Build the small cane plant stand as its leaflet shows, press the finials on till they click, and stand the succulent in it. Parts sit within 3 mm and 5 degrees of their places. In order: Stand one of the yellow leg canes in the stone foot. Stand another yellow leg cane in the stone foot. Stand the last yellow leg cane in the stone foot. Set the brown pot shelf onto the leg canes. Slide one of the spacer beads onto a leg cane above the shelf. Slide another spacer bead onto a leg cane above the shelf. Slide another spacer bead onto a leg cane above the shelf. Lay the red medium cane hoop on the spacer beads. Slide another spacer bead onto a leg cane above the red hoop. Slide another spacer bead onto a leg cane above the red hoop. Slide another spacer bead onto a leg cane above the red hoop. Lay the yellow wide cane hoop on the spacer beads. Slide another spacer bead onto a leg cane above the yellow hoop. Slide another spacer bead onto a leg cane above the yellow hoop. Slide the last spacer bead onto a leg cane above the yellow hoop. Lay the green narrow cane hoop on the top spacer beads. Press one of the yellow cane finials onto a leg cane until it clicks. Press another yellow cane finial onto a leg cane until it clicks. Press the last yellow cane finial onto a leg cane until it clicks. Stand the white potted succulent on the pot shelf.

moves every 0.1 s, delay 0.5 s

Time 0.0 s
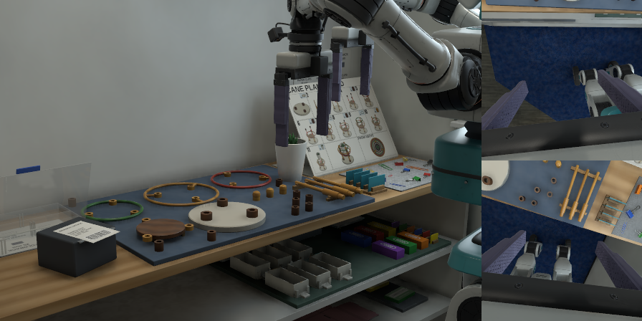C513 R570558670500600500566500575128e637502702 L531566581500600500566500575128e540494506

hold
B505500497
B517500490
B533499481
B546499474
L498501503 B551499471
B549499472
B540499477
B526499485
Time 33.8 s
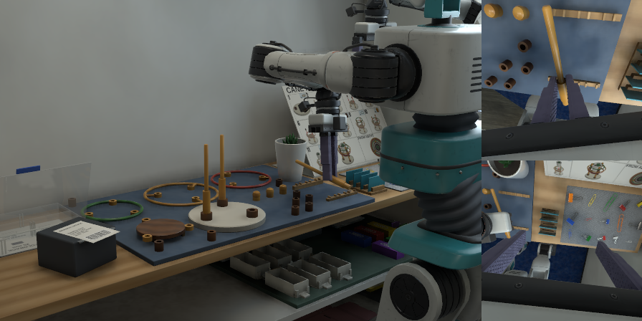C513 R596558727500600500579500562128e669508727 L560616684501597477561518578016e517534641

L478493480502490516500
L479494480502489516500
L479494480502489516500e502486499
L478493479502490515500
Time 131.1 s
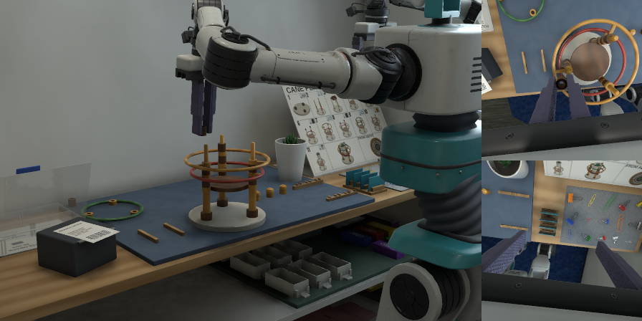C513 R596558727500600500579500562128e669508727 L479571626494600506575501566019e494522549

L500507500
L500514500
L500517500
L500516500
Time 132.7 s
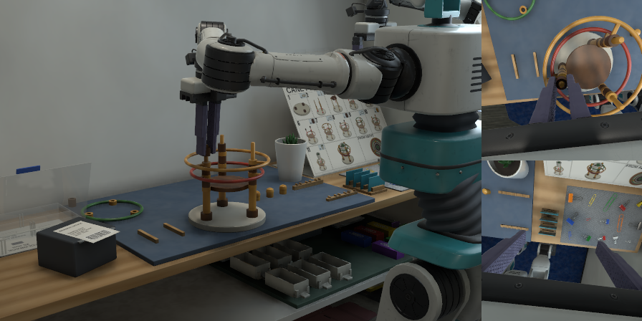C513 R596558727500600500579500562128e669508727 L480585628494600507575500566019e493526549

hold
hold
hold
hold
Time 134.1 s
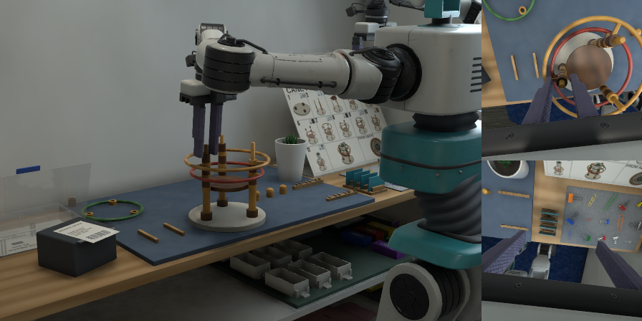C513 R596558727500600500579500562128e669508727 L480584628494600507576500565032e493525550

L450511522508491513500
L449517519507492512500
L450523516506492510500
L451526515506492510500
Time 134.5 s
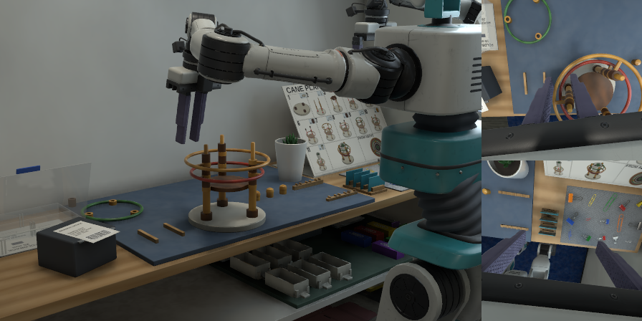C513 R596558727500600500579500562128e669508727 L466579639484598512569503572031e491522557

L452527514507492512500
L453529513507492512500
L454530512507492512500
L454530512507492512500
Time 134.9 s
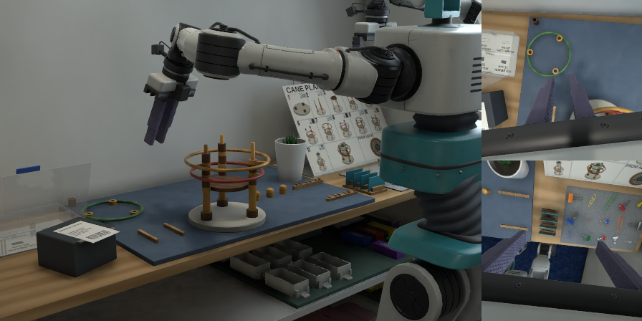C513 R596558727500600500579500562128e669508727 L445583649465592519559505581026e489522564

L455530511507492511500
L456530510507492511500e501519533
L457530510507493510500e503525538
L464525509505494509500
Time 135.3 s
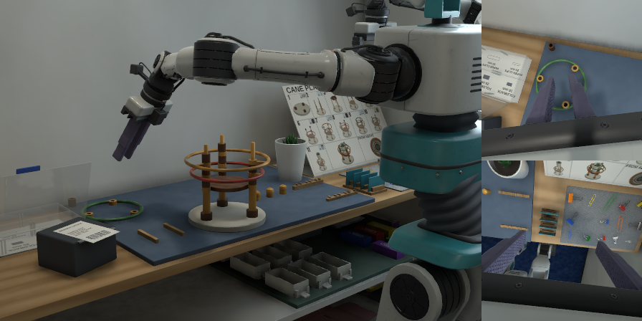C513 R596558727500600500579500562128e669508727 L424595656450584522547506588026e487526573

L475519506504496507500
L486510503503498504500
L495504500
L499501501
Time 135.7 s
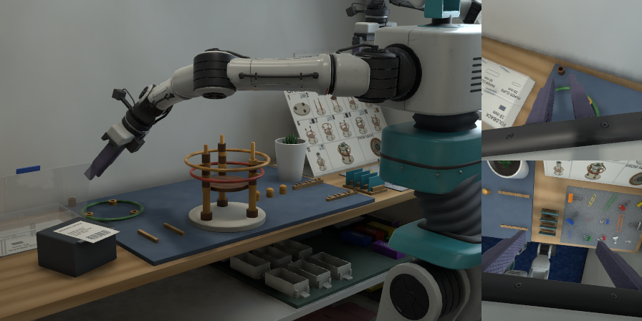C513 R596558727500600500579500562128e669508727 L404608661435572522535503594026e487534586

hold
hold
L500507500
L499514500
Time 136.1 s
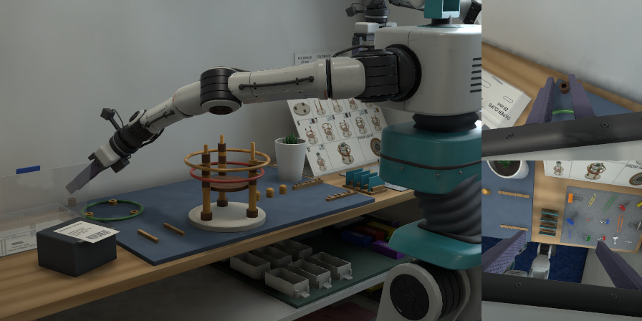C513 R596558727500600500579500562128e669508727 L393616664427565522529500596026e490544598

L499517501
L500516502
L500513500
L500510500
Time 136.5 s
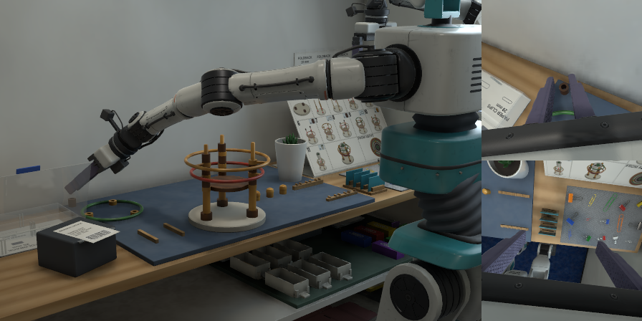C513 R596558727500600500579500562128e669508727 L393616664427564522529500596026e490544599

L500505500
hold
hold
L500500500500500500474
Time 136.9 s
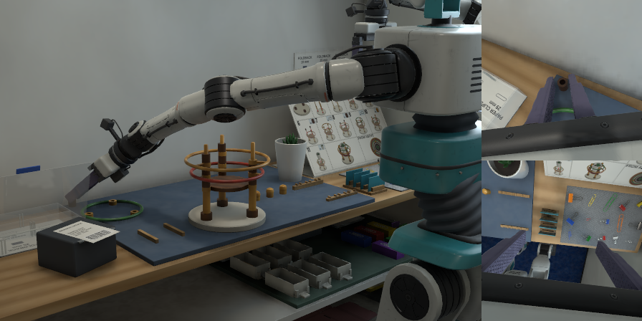C513 R596558727500600500579500562128e669508727 L392623665427564522529500596026e492549602

hold
hold
hold
L500499500
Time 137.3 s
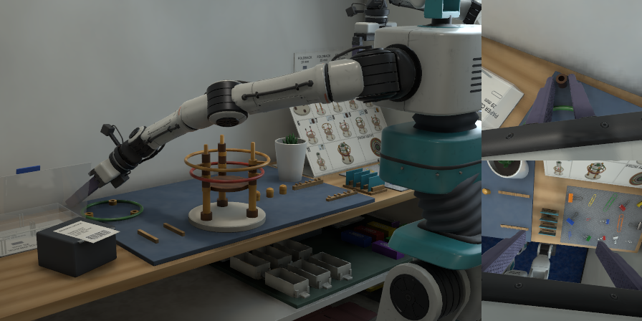C513 R596558727500600500579500562128e669508727 L392626665427564522529500596026e493551604

L500493500
L500486500500499500500
L502480501500497500500
L504475504500494500500
L509466508500489500500
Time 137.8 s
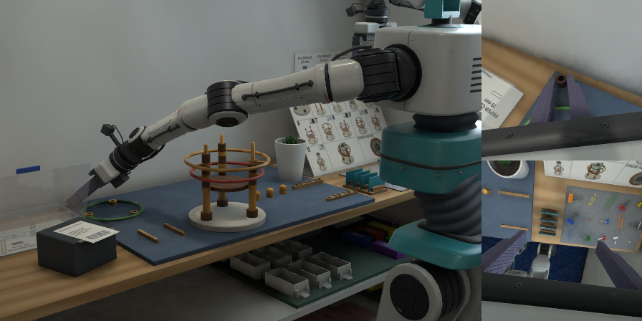C513 R596558727500600500579500562128e669508727 L392626665427564522529500596019e493551604

L515458510499485500500
L521455510499483500500
L525456509500483500500
L530459506500483500500
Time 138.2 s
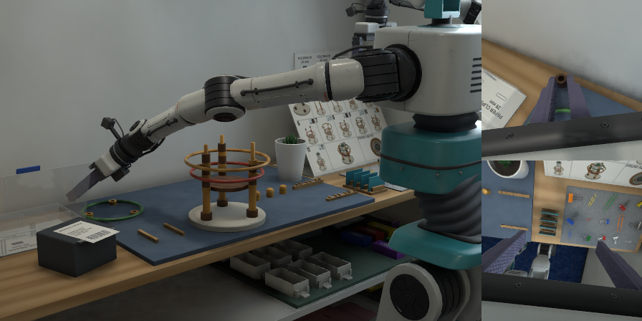C513 R596558727500600500579500562128e669508727 L393620665426564521527500596019e491547602

L535462503500483500500
L541467502500488500500
L544472500499493499500
L546477496499496499500
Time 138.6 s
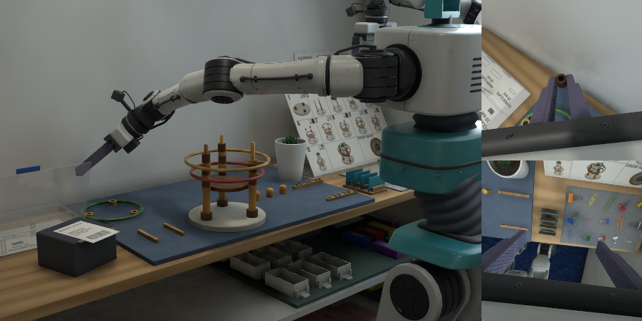C513 R596558727500600500579500562128e669508727 L399603669423564505507500600019e491538606

L549482494500497499500
L550487492
L551491490499498499500
L551493488499497499500
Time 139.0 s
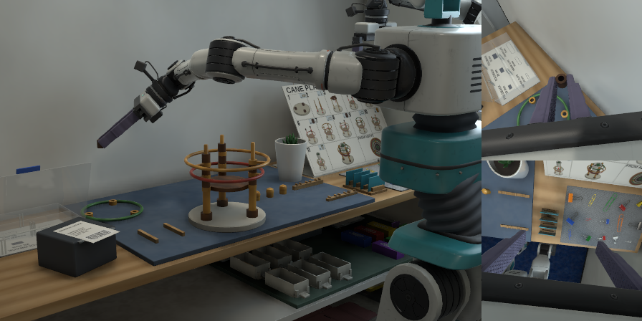C513 R596558727500600500579500562128e669508727 L414586670424564489485499599019e493528609

L551494486e501489496
L550495484499498499500e502488498
L550496482499497499500e504483500
L550497480500496499500e508475504
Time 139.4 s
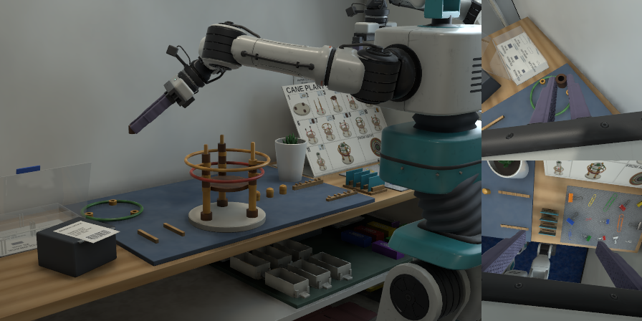C513 R596558727500600500579500562128e669508727 L435578668424564487482499598019e491521603

L549496479499496499500e512469507
L549497477499496499500e515467509
L548498475499495499500e517468510
L547499473499494499500e518470510
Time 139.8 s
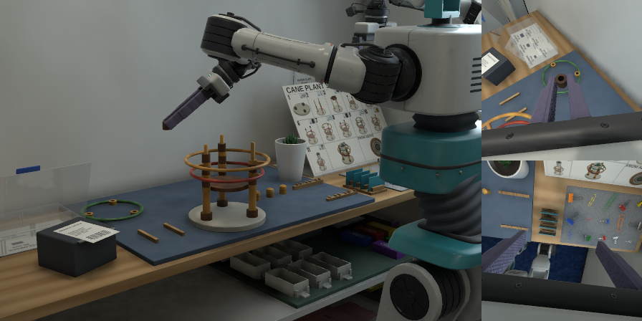C513 R596558727500600500579500562128e669508727 L457574662425564485479499598019e491516600

L547499472499494499500e519473511
L545499472499495499500e521473511
L541500472499495498500e518480510
L532501478500496498500e512489508
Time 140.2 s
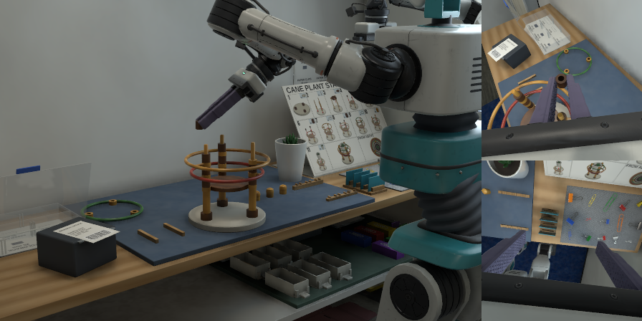C513 R596558727500600500579500562128e669508727 L478572652425564481475499597019e496504602

L520501486500497499500e510491506
L510502493e507494504
hold
hold
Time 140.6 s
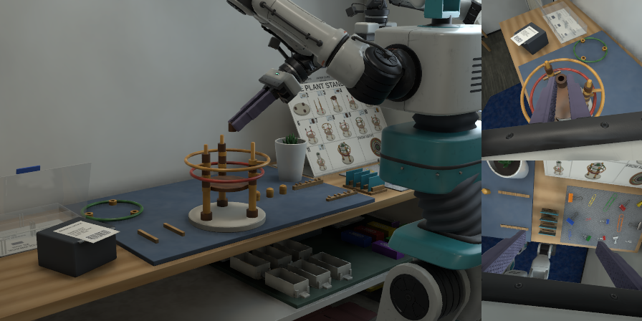C513 R596558727500600500579500562128e669508727 L498571640426563476469499595019e505491607

hold
L501506501
L501511501
L500512501
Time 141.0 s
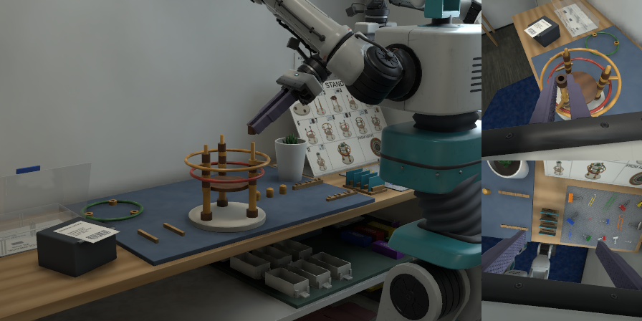C513 R596558727500600500579500562128e669508727 L507571633428564473465499594019e509487609

L500511501
L500511500
L500512500
L500517500
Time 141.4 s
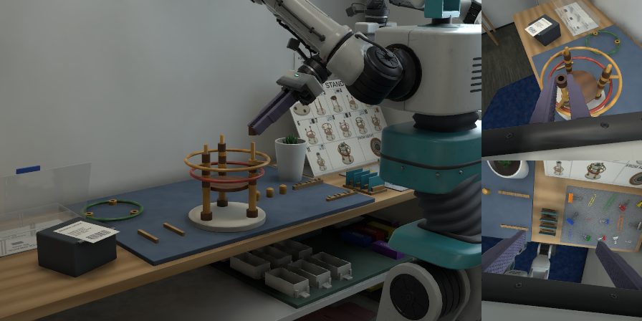C513 R596558727500600500579500562128e669508727 L508572633428564473464500593019e509487610

L501521500
L500518500
L500512500
hold
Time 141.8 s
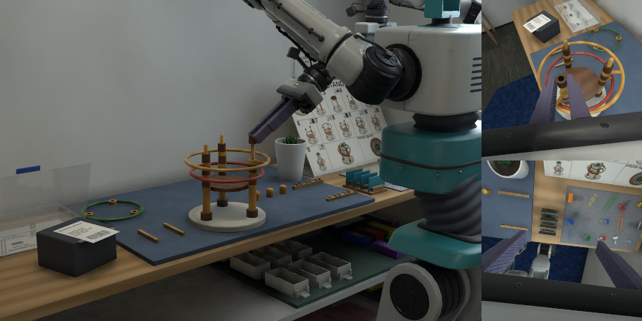C513 R596558727500600500579500562128e669508727 L508577633428564473464500593019e509490613

hold
L500500500
hold
L500500500500500500513
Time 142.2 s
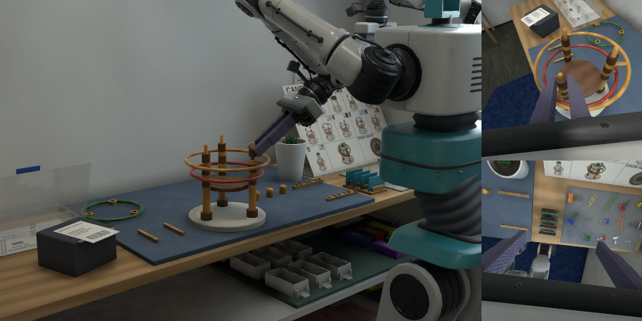C513 R596558727500600500579500562128e669508727 L508585633428564473464500593019e508495618

hold
hold
hold
L500499500
L500493500
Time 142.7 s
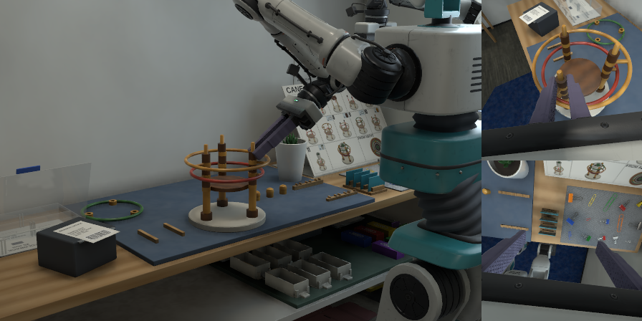C513 R596558727500600500579500562128e669508727 L508587633428564473465500594019e508496618

L500486500
L498480500501499498500
L494476500503498495500e495483468
L485471499505496491500
L476467500507495488500
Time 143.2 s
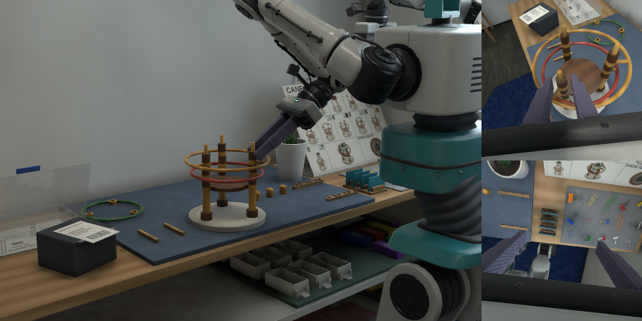C513 R596558727500600500579500562128e669508727 L508586634428564473465500594032e508496618

L466472501508495486500
L459481502508495486492
L454493504508495487500
L451503505507495489500
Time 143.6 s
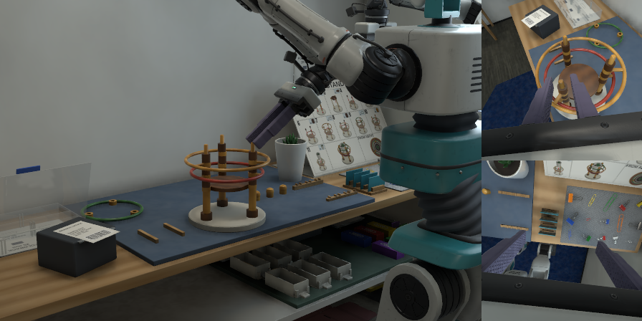C513 R596558727500600500579500562128e669508727 L507578634431567473463499593032e507490610

L450513504505496492500
L451520504504497493500
L453525505504498494500
L455529504505497494500e490525500
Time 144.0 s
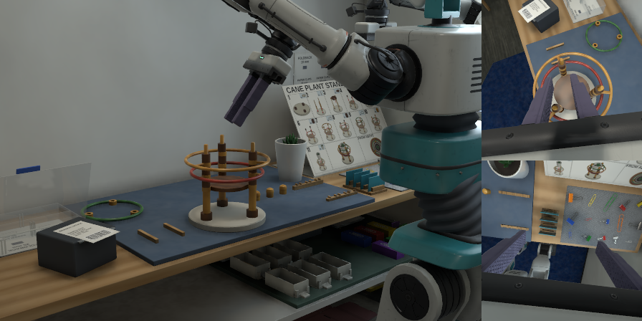C513 R596558727500600500579500562128e669508727 L493566634449583478456497590032e499492582

L458533503505497493500e489530501
L460537503505497492500e491527505
L463540502505497493500
L467542502505497493500
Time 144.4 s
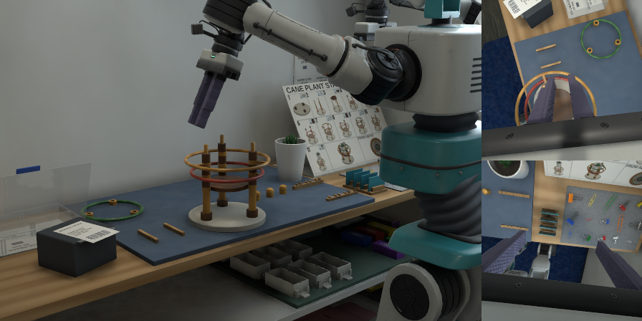C513 R596558727500600500579500562128e669508727 L471571636465592482449497586024e494501574

L470544502505498493500
L472546502506498493500
L475547500506497492500
L478545500505497493500
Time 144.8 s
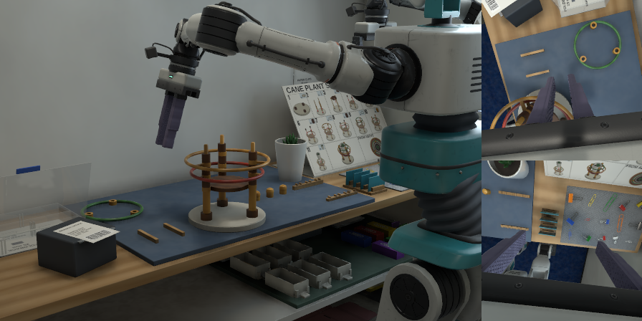C513 R596558727500600500579500562128e669508727 L453584638478597487445498583024e490513575

L485536501504498495500
L492524502503499497500
L497512502
L499504501500500500500
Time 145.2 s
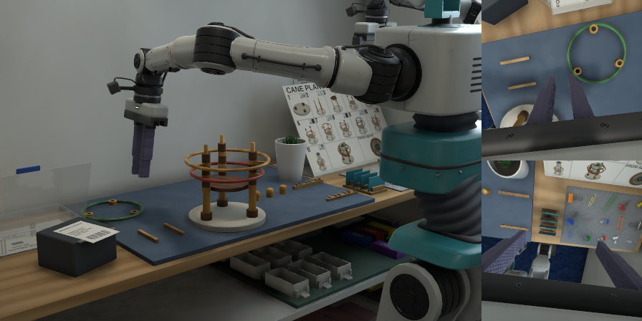C513 R596558727500600500579500562128e669508727 L439603638490599494441499581024e487522581

L500501501
hold
hold
hold
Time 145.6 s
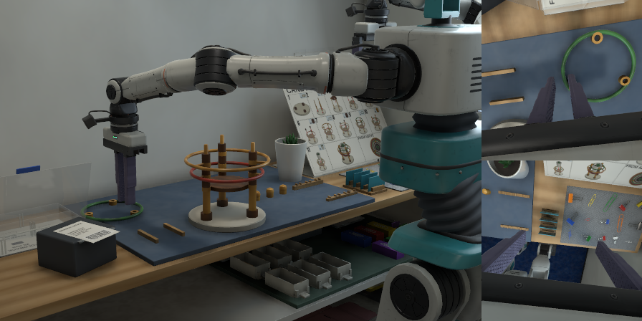C513 R596558727500600500579500562128e669508727 L432618638500600500438500578024e487533590

L500506501
L500513501
L500516501
L500516500
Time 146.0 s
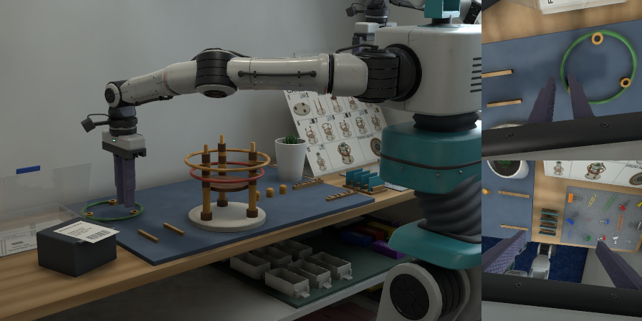C513 R596558727500600500579500562128e669508727 L431619638500600500438500578024e488534591

L500514500
L500511500
hold
hold
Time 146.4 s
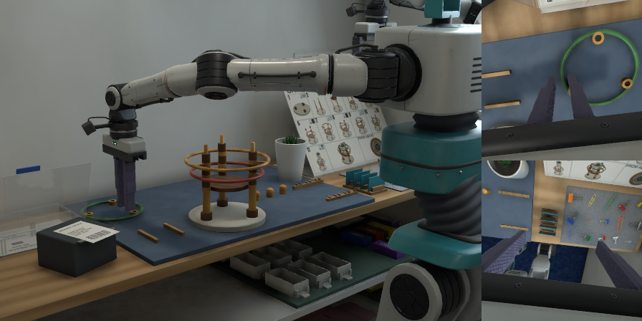C513 R596558727500600500579500562128e669508727 L431621638500600500438500578024e488535592

L500500500500500500476
L500500500
hold
hold
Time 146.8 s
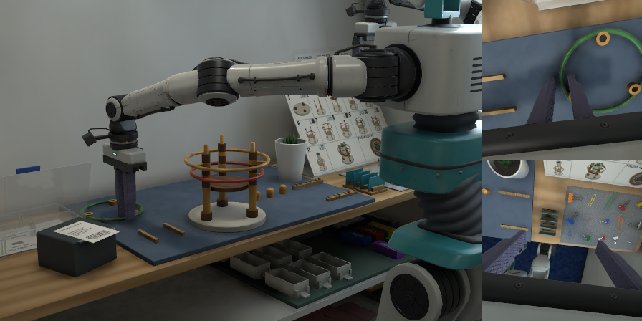C513 R596558727500600500579500562128e669508727 L431628638500600500438500578024e488539594

hold
hold
L500499500
L500494500
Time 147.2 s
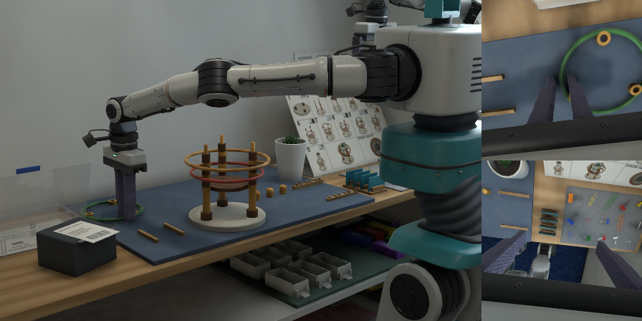C513 R596558727500600500579500562128e669508727 L431628638500600500438500578012e488539594

L501487499
L505480497
L509475495
L517468493e499475470
L524462491e500473466
L528459490500499499500e503477464
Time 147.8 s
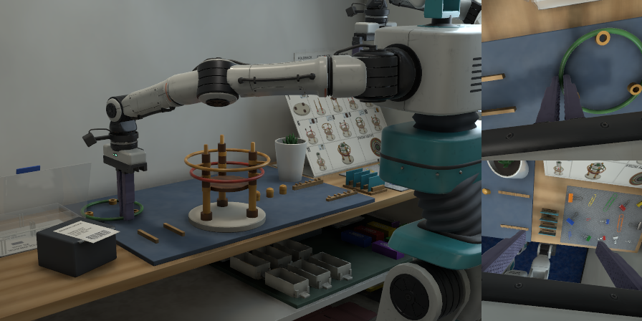C513 R596558727500600500579500562128e669508727 L431627638500600500438500578008e488538593

L529458490e505481467
L529459490
L531460490499499499500
L532461491
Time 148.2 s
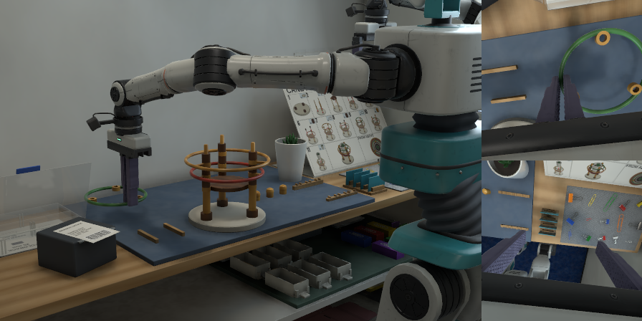C513 R596558727500600500579500562128e669508727 L436616636499600500438499578008e487530584

L534462491500499499500
L536465492
L539468493499499499500
L543474494499498498500
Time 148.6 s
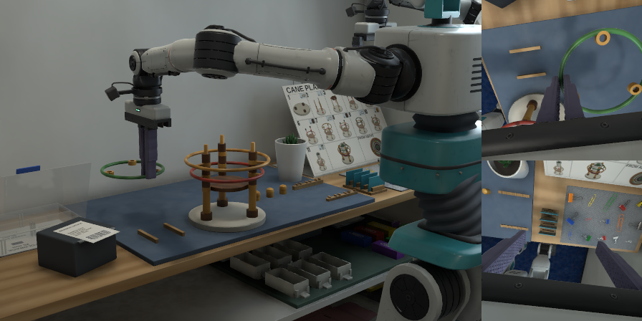C513 R596558727500600500579500562128e669508727 L448598632499600501437499578008e489521568

L547480495
L550486496
L551491497e503498494
L550496499e503494496
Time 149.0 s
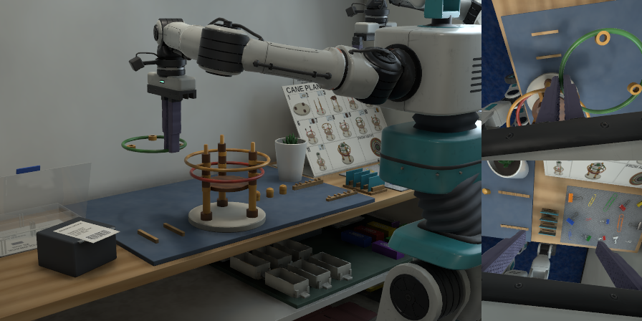C513 R596558727500600500579500562128e669508727 L463581628499600501436498577008e491519557

L547500499e501497500
L535502500e500498501
L522503500
L511501501
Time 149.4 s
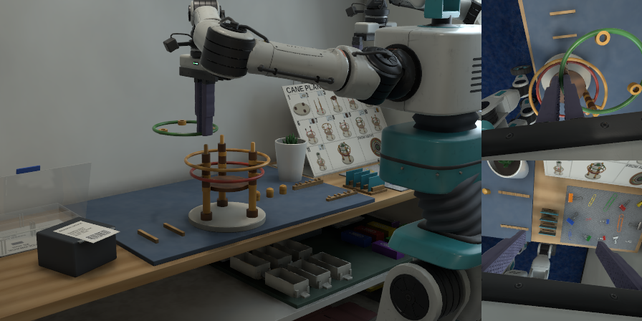C513 R596558727500600500579500562128e669508727 L482572625499600500435499576008e493519552

hold
hold
L500500500
L500501500
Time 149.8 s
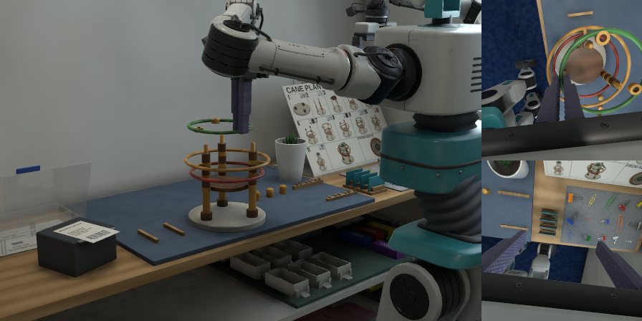C513 R596558727500600500579500562128e669508727 L501571624499600500435499576008e494518551

L500506500
L500512501500499501500
L500514501
L500512500
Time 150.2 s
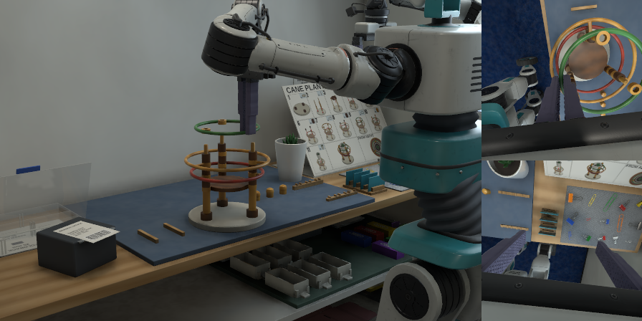C513 R596558727500600500579500562128e669508727 L504572624500600500435500576008e494517551

L500510500500500500500
L500509500
L500507500
L500505500
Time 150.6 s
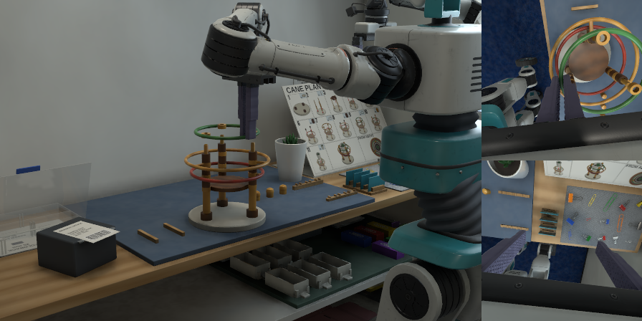C513 R596558727500600500579500562128e669508727 L504575625500600500434500575008e494518551

L500503500
hold
hold
hold
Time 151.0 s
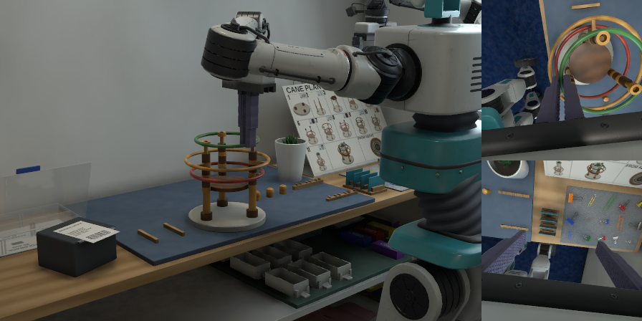C513 R596558727500600500579500562128e669508727 L504580625500600500434500575008e494519551

L500503500
L500506500
L500507500
L500506500500500500512
L500504500
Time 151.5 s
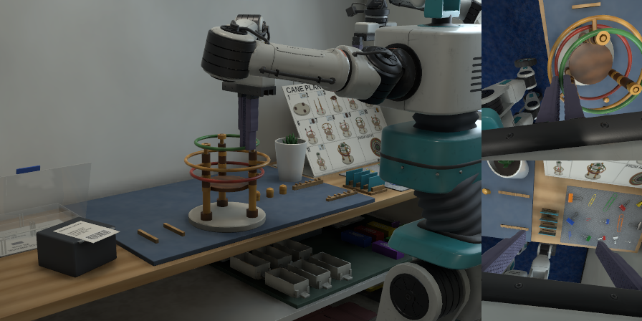C513 R596558727500600500579500562128e669508727 L504581624500600500434500575008e494520551

hold
hold
hold
hold
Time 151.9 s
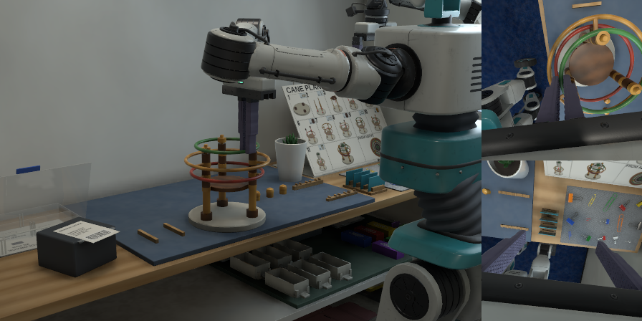C513 R596558727500600500579500562128e669508727 L504583625500600500434500575008e494521551

L500499500
L500493500
L500487501
L501483506499501500500
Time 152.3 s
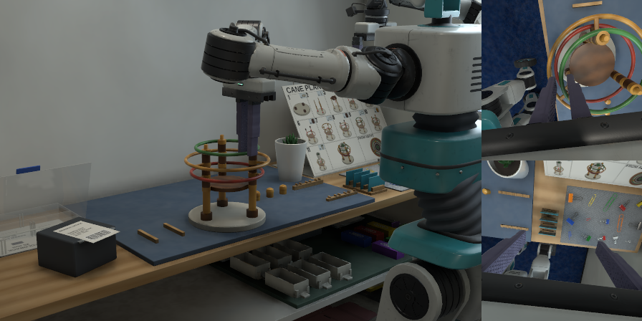C513 R596558727500600500579500562128e669508727 L504584625500600500434500575020e494521550

L502482514499502500500
L503484529500503501500e495477530
L503488542500504501500e495472543
L503495549499504501500
L502502551499505501500
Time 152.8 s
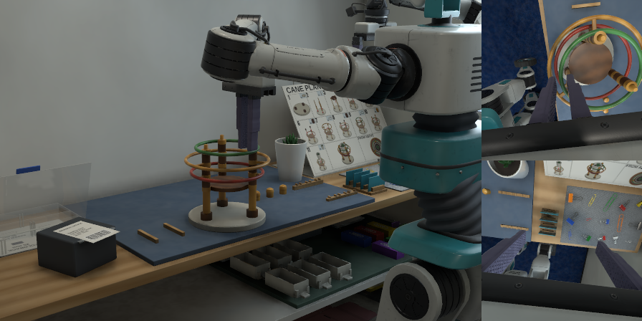C513 R596558727500600500579500562128e669508727 L504580625499600500434500575020e494520551

L501510550500505502500
L500517548501505502500
L500525544501505501500
L501532539500505501500e504507541
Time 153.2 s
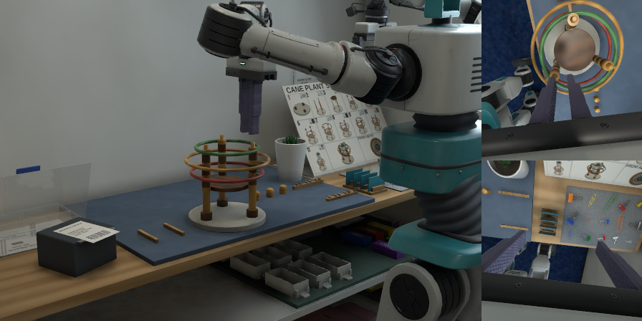C513 R596558727500600500579500562128e669508727 L506574639498600499438500579020e492511564

L502537531500509503500e504510535
L503540524500513504500e503514529
L504543517499516505500e503515525
L505544512499517505514e504516524
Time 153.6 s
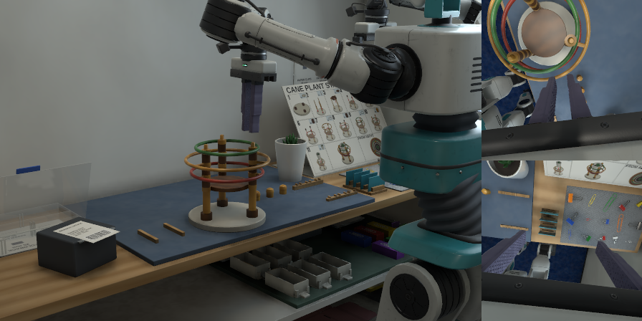C513 R596558727500600500579500562128e669508727 L507579661496600497444500583020e492506587

L505544509499517504500
L505542506499515504500
L504532504499511503500
L503520502500507502500
